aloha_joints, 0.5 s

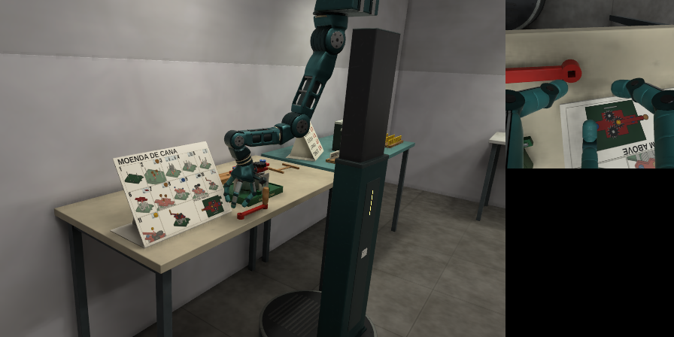R joints -70 15 73 3 -113 7, 206 349 66, 12 22 -97, 43 86 25, 56, tips 0 -37 152, 31 18 152, -32 18 152. Torso joints 838. Base. Camera -721 1325 576, 63 -73 -27, -75 -66 4
[-1.223, 0.257, 1.278, 0.051, -1.974, 0.129, 0.38, 0.000, -0.037, 0.152, 0.031, 0.018, 0.152, -0.032, 0.018, 0.152, 0.838, 0.000, 0.000, 0.000]

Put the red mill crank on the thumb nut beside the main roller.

[-1.173, 0.358, 1.082, 0.259, -1.975, 0.429, 0.38, 0.000, -0.037, 0.153, 0.031, 0.018, 0.152, -0.031, 0.018, 0.153, 0.838, 0.000, 0.000, 0.000]
